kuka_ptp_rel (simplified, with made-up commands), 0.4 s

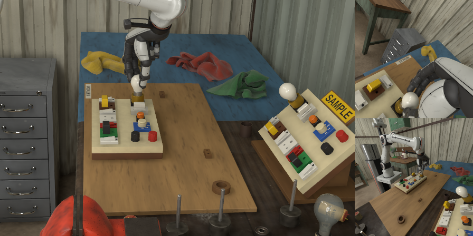R joints 13 27 77 0 108 -147, 614 -5 135, 0 0 -100, -8 100 0, 36, tips 21 36 176, 34 92 179, 9 93 177, -14 61 79, -31 59 72. Torso joints 329. Base. Camera 56 -1556 755, 37 83 -41, 92 -38 6

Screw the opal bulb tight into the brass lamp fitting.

PTP_REL {A1 1.07, A2 -13.88, A3 19.20, A4 17.88, A5 -32.91, A6 38.06}
GRIP(21.3)
SET_thumb({thumb_x 0.4, thumb_y -1.4, thumb_z 0.8})
SET_middle({middle_x -0.8, middle_y 0.9, middle_z 1.0})
